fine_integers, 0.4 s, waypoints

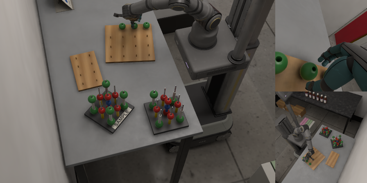R 355 -224 54, 0 0 -100, -64 -77 0, 47, tips 12 9 104, 18 69 105, 4 69 105. Base. Camera 718 1083 1484, -15 -52 -84, -96 27 1
35510,-22427,5363,29524,-10706,4,4715,1242,947,10446,1757,6939,10505,358,6904,10486,0,0,0

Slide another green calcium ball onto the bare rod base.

36094,-22918,3500,29518,-10717,2,3842,1246,1547,10448,1757,6403,10506,358,6397,10486,-1,17,-2
